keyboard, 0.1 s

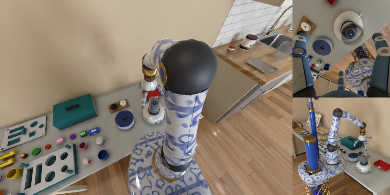R 14 552 435, -1 100 0, 63 1 -78, 142, tips 0 -89 142, 77 44 143, -77 44 143. Base. Head -17 53. Camera 829, 0 80 61, 100 0 0

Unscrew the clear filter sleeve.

> d13 f10 w4 e9
